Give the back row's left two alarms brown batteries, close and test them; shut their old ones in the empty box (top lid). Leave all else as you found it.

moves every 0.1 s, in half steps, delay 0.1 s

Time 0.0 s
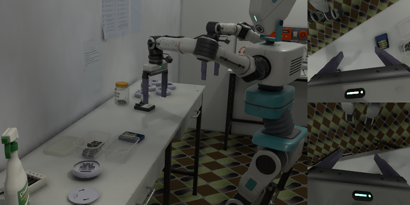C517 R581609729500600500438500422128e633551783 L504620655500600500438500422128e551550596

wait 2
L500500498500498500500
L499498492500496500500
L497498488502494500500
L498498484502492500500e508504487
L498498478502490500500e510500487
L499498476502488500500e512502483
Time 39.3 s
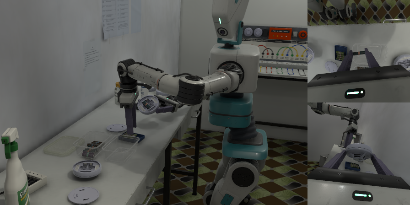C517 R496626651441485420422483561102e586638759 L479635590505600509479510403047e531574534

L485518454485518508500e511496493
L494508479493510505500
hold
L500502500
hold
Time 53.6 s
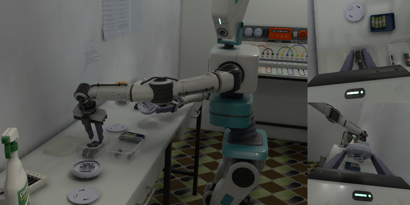C517 R496626650441485420422483561102e586638760 L441651609509589545594508467035e508583561

hold
hold
hold
hold
hold
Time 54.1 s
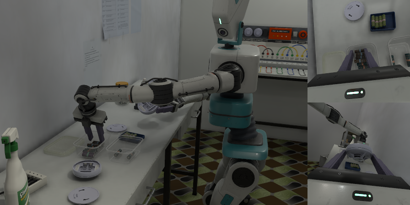C517 R496626650441485420422483561102e586638760 L441652609509589545594507467043e508584561

hold
L502506500
hold
L504508498
L504506498
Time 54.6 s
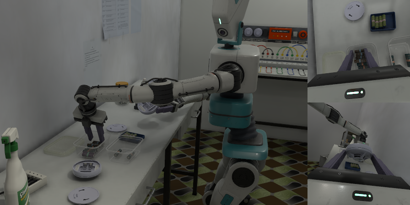C517 R496626651441485420422483561102e586638760 L441652609509589545594507467043e508584561

L502500500
L502494500498500500514
L504490496498500496500
L507492493497500492500
L507496495497500492500
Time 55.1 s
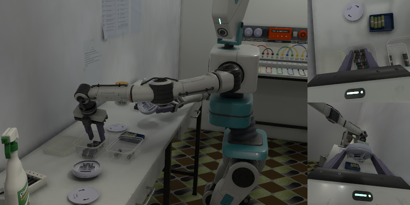C517 R496626650441485420422483561102e586638760 L442651608511589544594505467044e508583561

L506498497497500492500
L504500496
L502500498
hold
hold
hold
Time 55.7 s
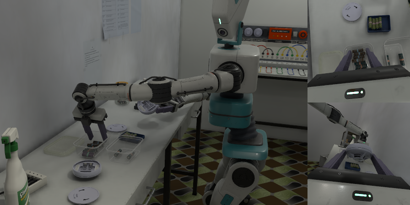C517 R496626651441485420422483561102e586638760 L444650608515589543594500467057e507583563

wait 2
L502508498
L502516498
L502516500
L500510502
hold
L500502500500500500460
